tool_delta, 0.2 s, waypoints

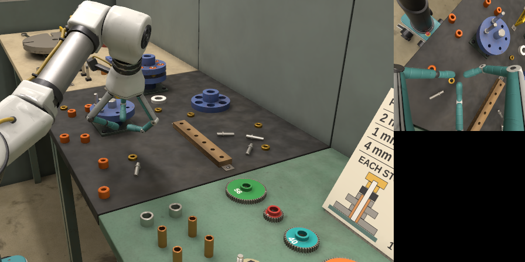R -173 461 936, -16 92 37, 80 -10 59, 22, tips 0 -17 167, 15 8 168, -15 9 168. Base. Camera 524, 0 44 90, 100 -1 0

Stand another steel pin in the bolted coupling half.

R459495496509480453499t500501500i500500500m500500500 B500500500
